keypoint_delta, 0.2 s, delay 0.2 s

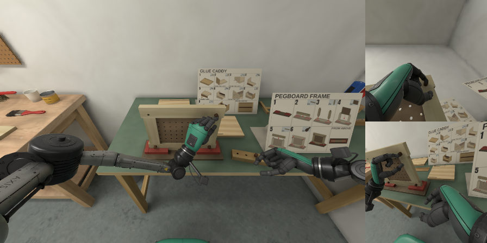R 275 420 232, -75 66 -10, -5 9 99, 13, tips 15 27 124, 15 67 125, 7 43 74, -10 40 66, -22 39 59. L 125 331 366, 70 3 71, 0 100 -4, 13, tips 15 -27 124, 15 -67 126, 7 -43 74, -10 -40 66, -22 -39 60. Base. Head 0 39. Camera 557, 0 66 75, 100 0 0

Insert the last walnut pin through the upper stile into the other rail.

R503478502499499499500500508t500500500i501499500m500500500r500500499l500500500 L499499473497497502497506502t500500500i500500500m500500500r500500500l500500500 B500500500 E500500
